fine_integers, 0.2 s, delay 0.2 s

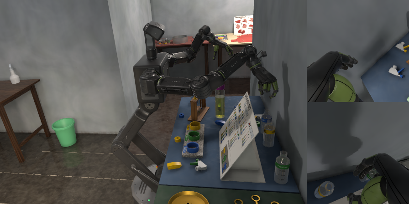R 645 -260 1101, 1 0 -100, 71 -70 1, 39, tips 15 20 124, 24 73 125, 6 75 125, -10 40 66, -21 39 59. L 454 289 1143, 11 -3 -99, -97 20 -11, 96, tips 15 12 123, 21 -106 124, 4 -106 125, -13 -107 122, -28 -104 102. Base. Camera 392 -1496 1642, -23 88 -41, 97 20 -11
64550,-25964,110057,28905,12118,114,3867,1543,2011,12414,2352,7305,12538,580,7450,12491,-1001,3988,6601,-2110,3900,5920,45388,28925,114329,-19354,23851,-1374,9600,1501,1199,12308,2111,-10565,12424,400,-10619,12530,-1256,-10690,12154,-2815,-10437,10222,0,0,0

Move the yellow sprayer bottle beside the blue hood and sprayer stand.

67241,-25581,101326,29981,9380,-21,4196,1543,1811,12414,2352,7505,12538,680,7550,12491,-1002,3987,6545,-2102,3971,5973,45424,28926,114321,-19354,23853,-1363,9600,1501,1197,12309,2112,-10565,12424,400,-10619,12530,-1256,-10691,12154,-2816,-10437,10222,7,-5,0
